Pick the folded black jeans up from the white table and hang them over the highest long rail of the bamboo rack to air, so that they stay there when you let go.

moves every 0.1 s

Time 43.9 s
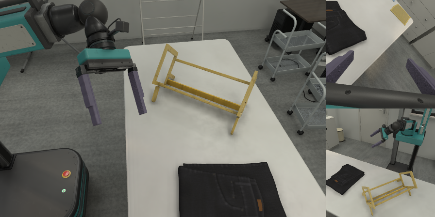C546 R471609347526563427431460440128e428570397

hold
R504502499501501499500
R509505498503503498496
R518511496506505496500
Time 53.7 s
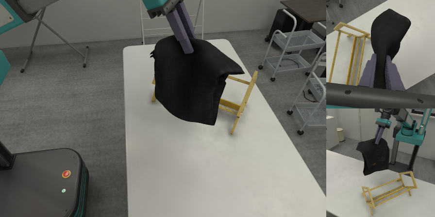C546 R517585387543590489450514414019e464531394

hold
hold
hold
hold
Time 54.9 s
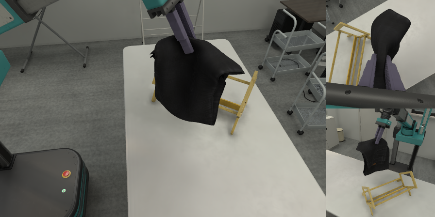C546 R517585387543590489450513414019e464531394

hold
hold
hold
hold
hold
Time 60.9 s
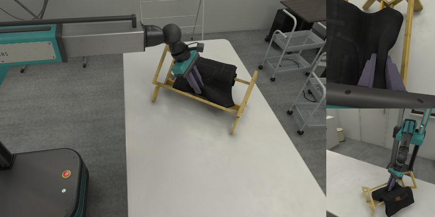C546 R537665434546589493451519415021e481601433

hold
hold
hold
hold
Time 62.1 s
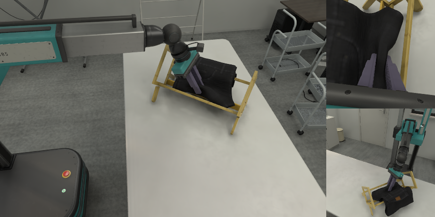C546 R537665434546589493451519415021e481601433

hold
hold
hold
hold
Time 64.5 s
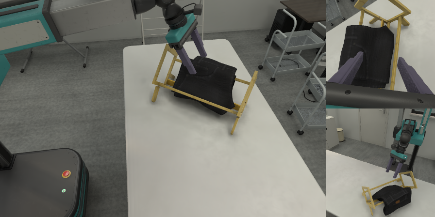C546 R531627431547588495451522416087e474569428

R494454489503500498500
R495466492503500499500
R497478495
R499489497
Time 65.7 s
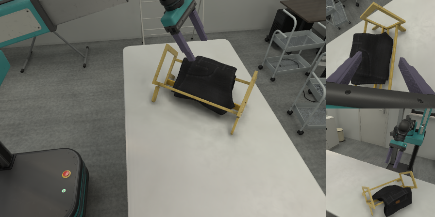C546 R528611427549587499452526417090e470556423

hold
hold
hold
hold
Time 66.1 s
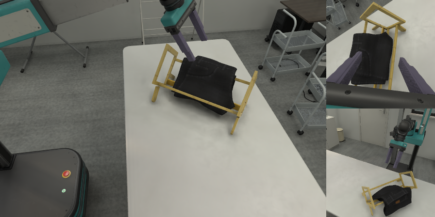C546 R528611427549587499452526417090e470556423

hold
hold
hold
hold
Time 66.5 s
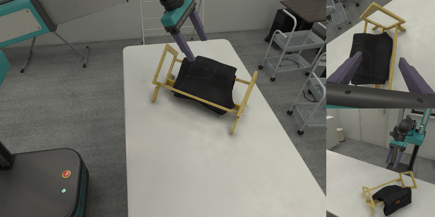C546 R528611427549587499452526417090e470556423

hold
hold
hold
hold
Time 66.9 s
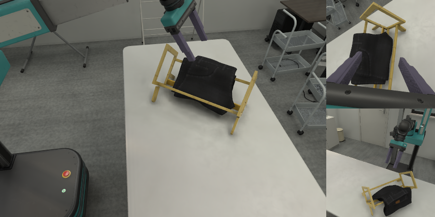C546 R528611427549587499452526417090e470556423

done
